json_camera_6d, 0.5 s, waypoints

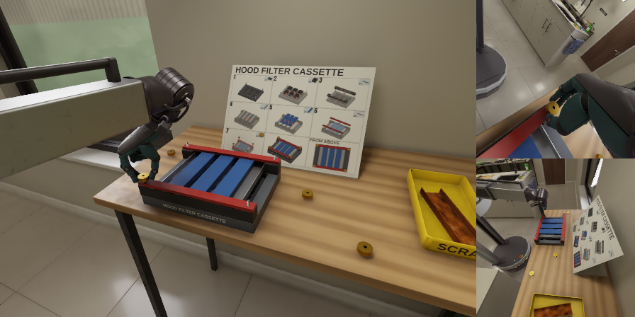R -232 42 637, 7 86 50, -100 8 1, 21, tips 15 29 121, 24 66 123, 6 64 122, -9 30 75, -18 31 67. Base. Camera 425, -6 -86 -50
{"arm": {"position": [-0.232, 0.042, 0.637], "rotation": [0.036, 0.502, -0.864, -0.997, 0.081, 0.006], "gripper": 0.021, "thumb": [0.015, 0.029, 0.121], "index": [0.024, 0.066, 0.123], "middle": [0.006, 0.064, 0.122], "ring": [-0.009, 0.030, 0.075], "little": [-0.018, 0.031, 0.067]}, "base": [0.000, 0.000, 0.000]}

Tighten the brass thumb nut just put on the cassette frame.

{"arm": {"position": [-0.232, 0.041, 0.636], "rotation": [-0.898, 0.272, -0.347, -0.436, -0.428, 0.792], "gripper": 0.005, "thumb": [0.016, 0.039, 0.119], "index": [0.023, 0.060, 0.122], "middle": [0.006, 0.061, 0.121], "ring": [-0.009, 0.029, 0.069], "little": [-0.016, 0.030, 0.059]}, "base": [0.000, 0.000, 0.000]}
